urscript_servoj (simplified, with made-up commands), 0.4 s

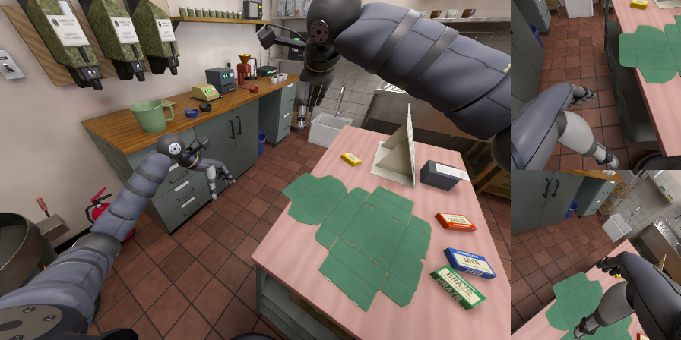R joints 111 13 -78 77 -107 95 -118, 593 0 417, 0 0 -100, 100 0 0, 96, tips 15 -12 123, 21 106 124, 4 106 125, -13 107 122, -28 104 102. L joints 36 41 -15 104 69 -92 33, 522 225 162, -28 -44 -85, -96 16 23, 96, tips 15 12 123, 21 -106 124, 4 -106 125, -13 -107 122, -28 -104 102. Torso joints 655. Base. Camera 133 19 596, 75 17 -64, 23 -97 0
right: servoj([1.9441, 0.2245, -1.3556, 1.3495, -1.8646, 1.6574, -2.0585])
right: rq_move(0)
right: set_thumb([0.015, -0.012, 0.123])
right: set_index([0.021, 0.106, 0.124])
right: set_middle([0.004, 0.106, 0.125])
right: set_ring([-0.013, 0.107, 0.122])
right: set_little([-0.028, 0.104, 0.102])
left: servoj([0.6208, 0.7201, -0.2647, 1.8221, 1.1990, -1.6062, 0.5798])
left: rq_move(0)
left: set_thumb([0.015, 0.012, 0.123])
left: set_index([0.021, -0.106, 0.124])
left: set_middle([0.004, -0.106, 0.125])
left: set_ring([-0.013, -0.107, 0.122])
left: set_little([-0.028, -0.104, 0.102])
set_torso([0.655])
set_base([0.000, 0.000, 0.0000])

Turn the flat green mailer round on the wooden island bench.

left: servoj([0.8434, 0.5023, -0.6520, 1.7206, 1.1053, -1.5351, 0.6834])
set_base([0.000, 0.000, 0.0002])
